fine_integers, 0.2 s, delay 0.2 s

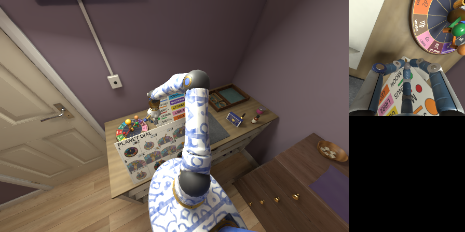R 547 -26 119, 9 10 -99, 100 -3 9, 13, tips 0 -14 147, 13 8 147, -12 7 146. Base. Camera 7 112 808, 56 -33 -76, -50 -87 0
54670,-2553,11924,-22326,-21816,-2127,1282,0,-1374,14667,1329,785,14659,-1214,706,14605,0,0,0

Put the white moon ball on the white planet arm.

56930,6646,13255,-20519,-23348,-2184,0,0,-496,14267,211,3,14054,-246,136,14071,3,1,0
